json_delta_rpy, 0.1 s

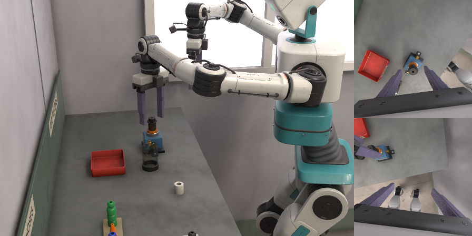R 439 -40 199, 0 0 -100, 0 -100 0, 128. L 560 159 121, 0 0 -100, -51 -86 0, 76. Camera 176 1584 748, 19 -90 -39, -98 -20 -1

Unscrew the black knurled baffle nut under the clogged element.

{"left": {"grip": 0.28}}
